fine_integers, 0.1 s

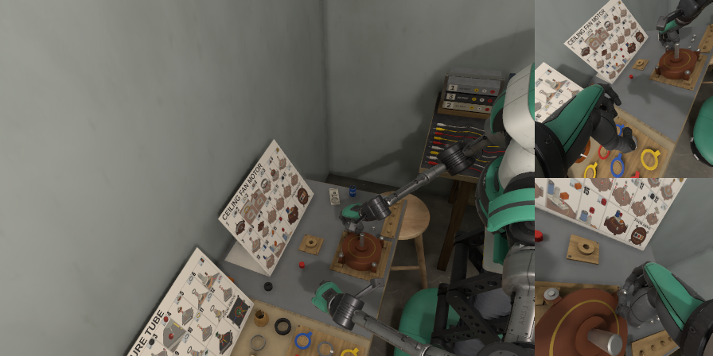R 459 -44 58, 0 1 -100, 87 -49 -1, 2, tips 18 35 106, 18 59 108, 7 45 64, -9 41 57, -21 40 52. L 400 319 188, -11 -14 -98, -82 58 1, 31, tips 16 -15 107, 16 -78 108, 6 -44 75, -10 -40 66, -22 -39 59. Base. Camera 238 836 1235, 37 -62 -70, -91 -39 -13
45851,-4412,5830,-27041,-15854,26,161,1829,3531,10604,1811,5916,10815,660,4467,6372,-941,4062,5702,-2110,4018,5182,40031,31950,18830,13693,-26434,1105,3090,1574,-1515,10723,1582,-7849,10759,646,-4359,7456,-992,-4013,6615,-2154,-3886,5937,0,0,0

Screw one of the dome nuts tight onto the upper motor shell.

45981,-4346,5899,-24706,-19394,142,93,1829,3431,10604,1811,6016,10815,660,4354,6486,-950,3948,5713,-2038,3988,5221,40033,31928,18831,13697,-26433,1105,3144,1578,-1522,10795,1566,-7827,10838,573,-4405,7464,-997,-4022,6574,-2128,-3888,5939,4,-2,2
